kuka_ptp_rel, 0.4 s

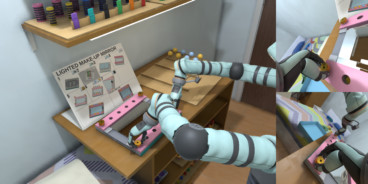R joints 98 31 -51 68 125 -91 -14, 607 39 50, 0 -1 -100, -8 100 -1, 21, tips 13 23 105, 18 56 105, 3 57 105. L joints 124 74 -107 101 105 -103 146, 616 323 50, -1 0 -100, -51 -86 0, 20, tips 13 -24 104, 17 -59 105, 3 -56 105. Torso joints 97. Base. Camera 181 838 754, 53 -64 -56, -79 -61 -5

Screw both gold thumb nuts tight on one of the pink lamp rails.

R: PTP_REL {A1 2.65, A2 7.71, A3 -10.30, A4 19.12, A5 -27.92, A6 14.24, A7 51.42}
R: GRIP(6.0)
R: SET_thumb({thumb_x 0.4, thumb_y 3.8, thumb_z -1.0})
R: SET_index({index_x -0.6, index_y -3.0, index_z -1.0})
L: PTP_REL {A1 -9.46, A2 12.46, A3 10.47, A4 6.69, A5 -15.93, A6 28.35, A7 -49.40}
L: GRIP(5.9)
L: SET_thumb({thumb_x 0.2, thumb_y 3.3, thumb_z 1.6})
L: SET_index({index_x 0.0, index_y -2.2, index_z 0.6})
